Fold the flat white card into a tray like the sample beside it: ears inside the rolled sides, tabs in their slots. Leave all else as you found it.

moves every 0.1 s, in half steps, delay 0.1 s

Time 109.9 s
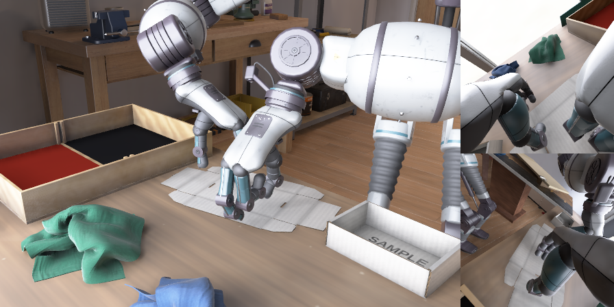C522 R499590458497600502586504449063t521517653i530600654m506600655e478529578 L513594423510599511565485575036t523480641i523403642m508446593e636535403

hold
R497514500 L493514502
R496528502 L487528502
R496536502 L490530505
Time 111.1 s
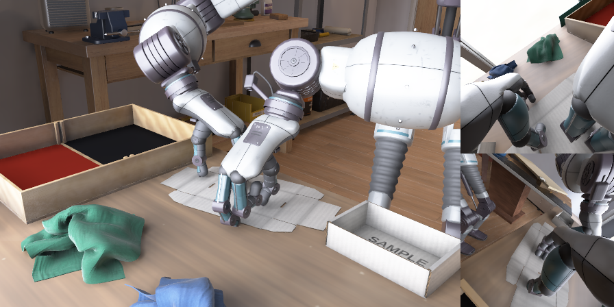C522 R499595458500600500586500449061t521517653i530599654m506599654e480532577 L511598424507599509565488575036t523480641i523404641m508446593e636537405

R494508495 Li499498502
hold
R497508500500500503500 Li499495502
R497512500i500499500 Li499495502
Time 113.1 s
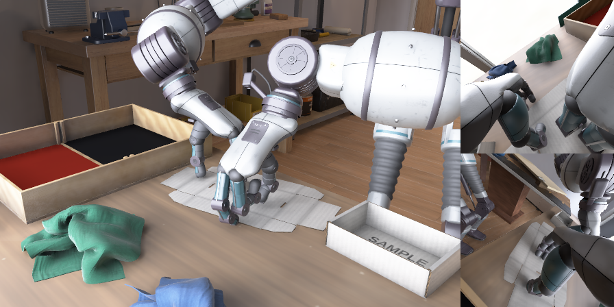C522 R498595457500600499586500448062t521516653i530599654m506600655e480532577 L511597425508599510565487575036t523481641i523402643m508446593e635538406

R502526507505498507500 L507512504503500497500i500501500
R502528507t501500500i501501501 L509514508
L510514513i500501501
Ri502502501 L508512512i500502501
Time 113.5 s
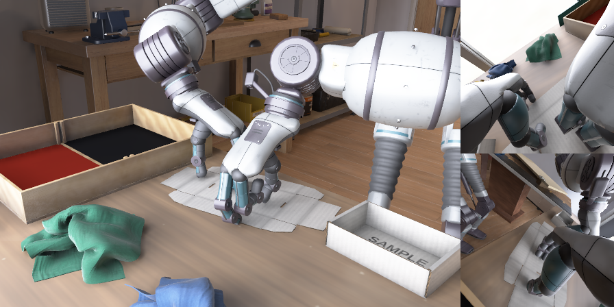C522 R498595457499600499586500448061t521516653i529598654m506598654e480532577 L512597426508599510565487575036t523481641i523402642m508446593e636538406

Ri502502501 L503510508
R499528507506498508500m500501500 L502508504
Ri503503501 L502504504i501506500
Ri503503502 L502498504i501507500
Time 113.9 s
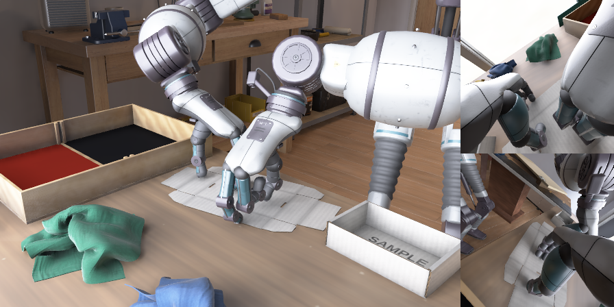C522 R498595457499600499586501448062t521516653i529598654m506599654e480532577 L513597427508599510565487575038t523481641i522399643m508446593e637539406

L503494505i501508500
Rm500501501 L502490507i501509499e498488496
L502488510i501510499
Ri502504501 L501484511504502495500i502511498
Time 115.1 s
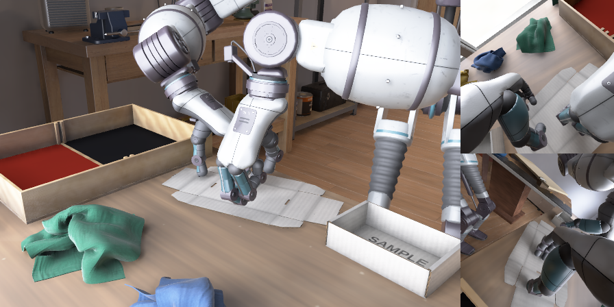C522 R499595457500600500586500449062t522516653i531598655m506599655e480532577 L515588431530588535557453567031t523481641i524413641m508446593e627534407

Ri498506501 L477514462508500494500i499492501
L484528473501500498500
L492536491496500505500
L503530508
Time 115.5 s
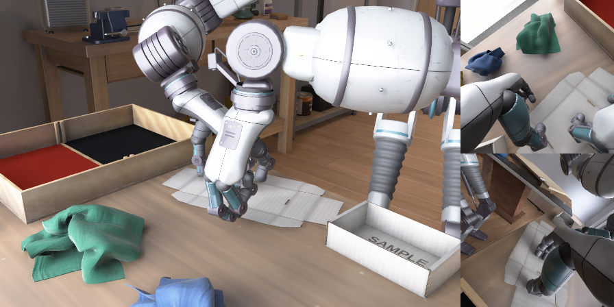C522 R499595457500600500586500449062t522516653i531598655m506599655e480532577 L511590424535585540555447564036t523481640i523404642m508446593e622531408

Rm500501500 L511514518
Rm500501499 L513498524
Ri498507500 L513488524498500499500
L515484526
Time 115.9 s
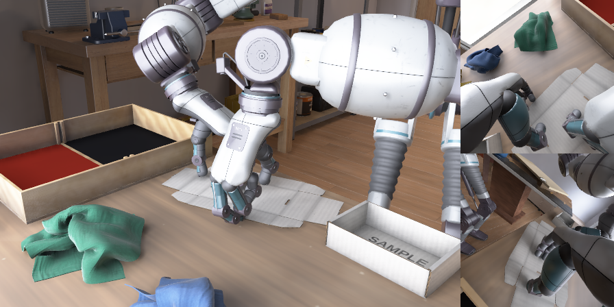C522 R499595458500600500586500450062t522516653i530598655m506599654e480532577 L513592428532587538557450565038t523480641i522398643m508446593e625534408

Ri498508501m500500501 L515484531i501508500
L519492537503502500500i502512499
L521500544502502501500i502517499e515508497
Ri497507501 L522510545500502500500i503519498
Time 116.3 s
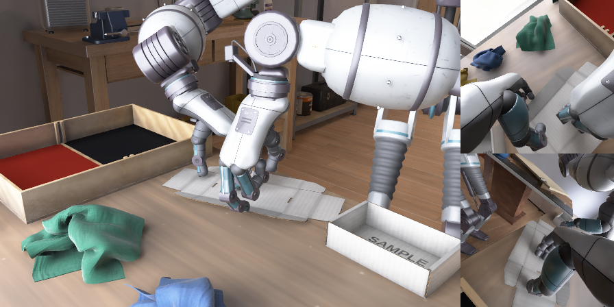C522 R499595458500600500587500450062t521517653i530599655m506599654e480531577 L516588431532587537556452567042t523480641i521390643m508446593e627534407

L515510529496500502500i500502500
Ri499505500 L512516523497500503500i499497501
Ri500504500 L510520519497502503500i499495501
L510512513496500505500
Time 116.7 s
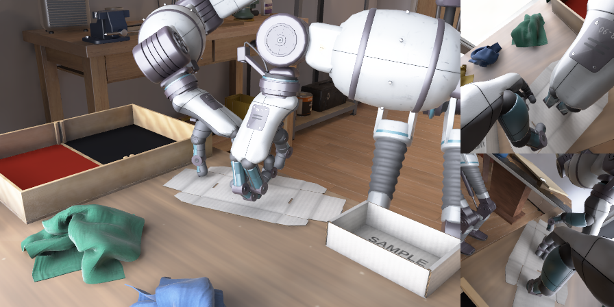C522 R499595458500600500586500450063t522516653i529601655m506600655e480532577 L520591440530589534558455567035t523481640i523405642m508446593e631537407

Ri500503501 L507496511492500506500
R496516505 L505482510491500508500
R492498506i500503501 L505480510489500509500
R483490496 L508488515487500512500
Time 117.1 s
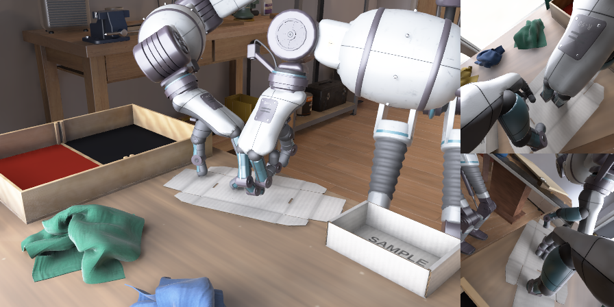C522 R498594458499600500586501449064t522516653i529603655m506600655e480531578 L522589443525593529560462570036t523481640i523403642m508446593e634538407

R470490483i501499500 L515494526480500517500
R474492481i501496500 L522500532476500519500e522504495
R488498490i501496499 L522502532475500520500e520504496
R496500499i500497499 L517506530476500522500
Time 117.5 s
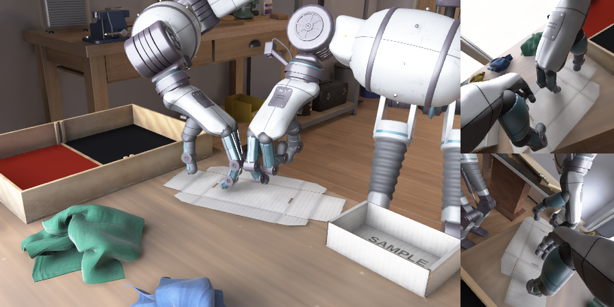C522 R494593455496600501586504449064t522516653i530602655m506600655e478531575 L525588447512598514564481574036t523481640i523403642m508446593e638539405

L511516530476500522500
L504528529475500520500
L497538531476500519500
L496534526483500514500
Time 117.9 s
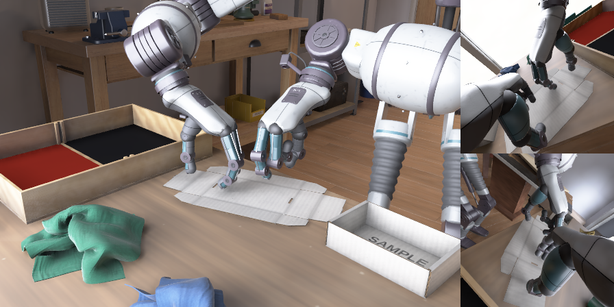C522 R493592455496600502586504449063t522516653i530600654m506600655e478531574 L526592453496600496565506576036t523481640i523403642m508446593e640542407

L498518512e498506506
L500506500497500503500
hold
hold
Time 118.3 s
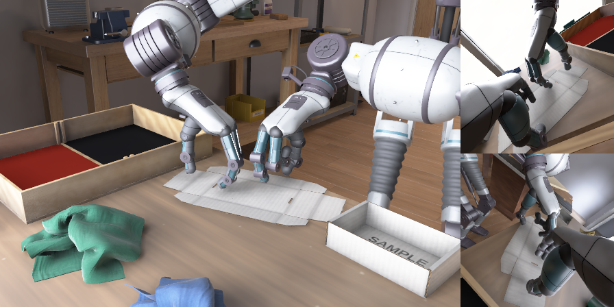C522 R493593455496600502586504449063t522516653i530600654m506600655e478530574 L525595455491599489565514575036t523481640i523403642m508446593e639544409

R503502503 L501500498503500497500
R518502510502494501500 L513494485511492491500
R532504514503488503500 L523488470519486484500
R534506513502484504500 L519490466520486486500
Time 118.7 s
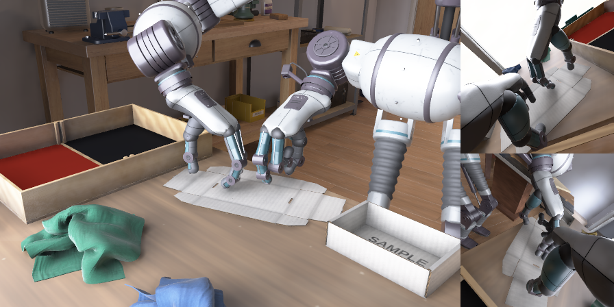C522 R495593456495600502587505452063t522516653i530600654m506600655e478530575 L527594453496600494562507578036t523481640i523403642m508446593e640544409

R523508509502486504500 L505494473516490487500e504494493
R510512506502492501500 L493498478511498491500e497488492
R503516503 L484498476507504495500e498486490
R500524503 L479502472504506498500e498488490
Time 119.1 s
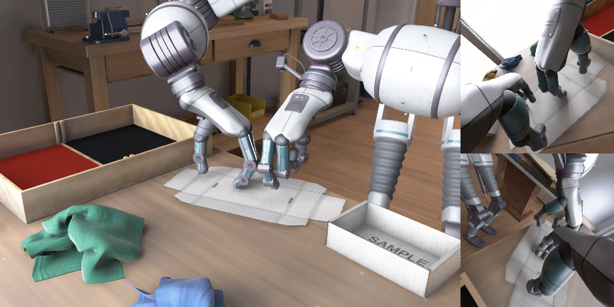C522 R500594458493600502591507459062t522516653i529599654m506599655e478530574 L528593447504600505559494581036t523481640i523403642m508446593e642543407

R499532502 L476502466503506497500e495488490
R493532496503504503500i501501501m500501500 L473504461503506497500e494486492
R485530490503510505500 L467504456504506498500e494484492
R480530486503514505500i500503502m500503501 L462506452504506498500e489484491
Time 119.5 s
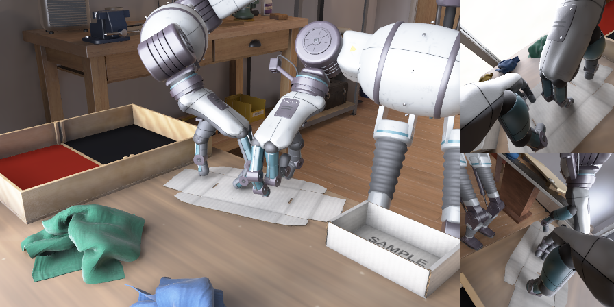C522 R500594457496600502590505457061t522516653i531597653m506598654e479532574 L524593440506600507562491578036t523481640i523403642m508446593e641540405

R476530482502516507500 L458504448504506498500e485482493
R476530479501516508500m500502501 L454506443503506497500e481482494
R476530479502516510500 L450508439503506497500e478480495
R480536486502512510500i497501501 L447512436504506498500e474482499
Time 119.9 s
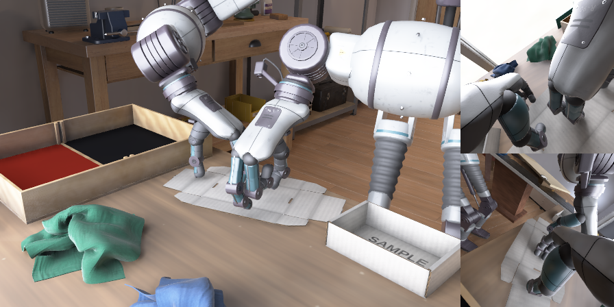C522 R497594455498600503586503450062t522516653i533599655m506599654e479533573 L515594430509599509565487575036t523481640i523403642m508446593e638536404

R487542491i496501501 L447508436503506500500e473482501
R490544497m499502501 L464506459
Ri495501501 L486506483
Ri495501501m499502501 L495504496500500500500
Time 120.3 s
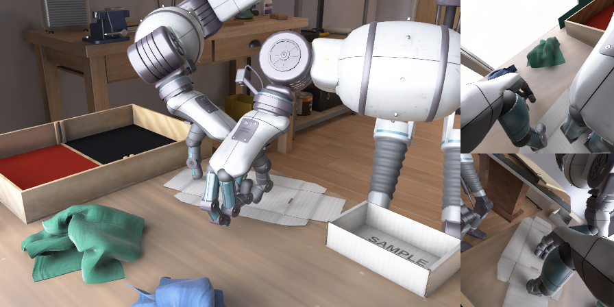C522 R496594453499600502585502448062t522516653i532599655m506599654e480534572 L507595420510599511567485572036t523481640i523403642m508446593e632533404

Ri495501501
Rm499502501
hold
hold
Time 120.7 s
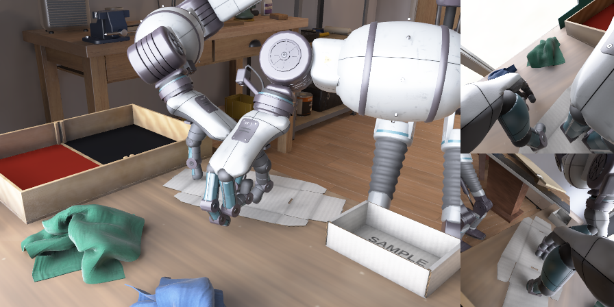C522 R496594453499600501585501447062t522516653i528599655m506599654e480534573 L507595420510599511567485572036t523481640i523403642m508446593e632533404

Ri499501501 L494504495
L491506492
L491508492
Ri500501501
hold
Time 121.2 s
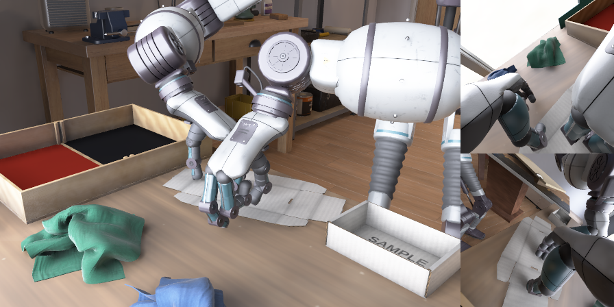C522 R496594453499600501585501447062t522516653i528599655m506599655e480534573 L507595419510599511567486572036t523481640i523403642m508446593e632533404

Ri501501501
hold
R496530502507494514500 L504504501500496500500
R498512499507482514500 L519504508500492500500
R505504507507478511500i501500501 L528504513500488500500
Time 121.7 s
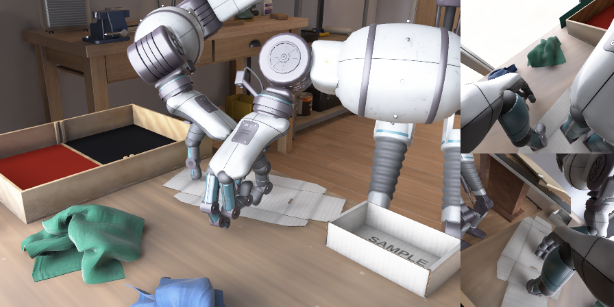C522 R496594453498600501587503450063t522516653i528600655m505600655e480534572 L508595420510599511566486574036t523481640i523403642m508446593e632533404

R513504519505484510500 L531504513500488500500
R515504529503492508500i502499500 L528504516500488500500
R514508530m501499499 L523506517501488498500e509506502
R510514522 L514508514501488498500
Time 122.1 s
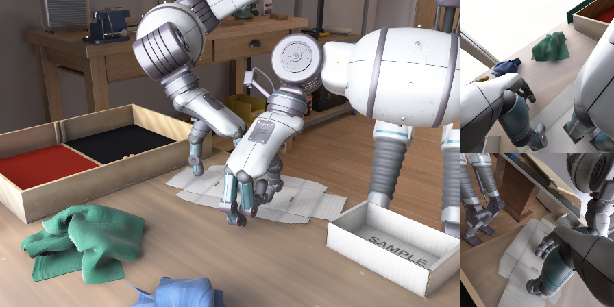C522 R498594456494600502591507459063t522516653i530599655m505601655e478532572 L514596423508599512559486579036t523481640i523403642m508446593e637537404

R504520511 L508512512
R498530506m500499500 L507516511500496497500
R498542506 L503518508
R498546506 L504518511
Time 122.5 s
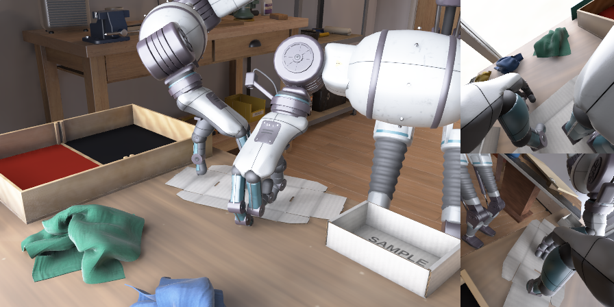C522 R499594458495600501591505458062t522516653i530598654m506599654e478531574 L516597425508599512555486582036t523481640i523403642m508446593e637538405

Ri501503501 L504518514
R495544506i502504501m500501500 L505516515i500502501
Ri502505502 L504516517i500503501
R496544507505498510500i502506502m500502501 L502514513i500504501
